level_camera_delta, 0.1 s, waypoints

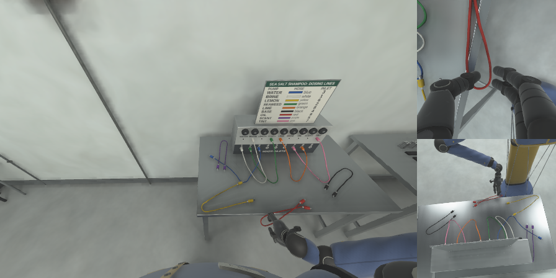R 354 894 244, 6 87 50, 23 47 -85, 24, tips 0 -24 177, 15 23 178, -15 22 178. Base. Camera 1746, 0 68 73, 100 1 0

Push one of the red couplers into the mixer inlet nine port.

R500501501502500500499t500500500i500500500m500500500 B500500500
